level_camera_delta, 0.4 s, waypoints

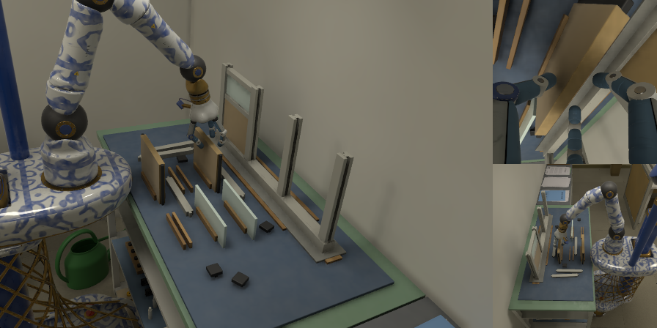R -51 671 1244, 24 96 13, 86 -27 44, 52, tips 0 -34 146, 29 17 146, -29 17 147. Base. Camera 818, 5 51 86, 100 -9 0

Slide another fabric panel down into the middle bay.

R500550500500500499491t500504500i496498500m504498500
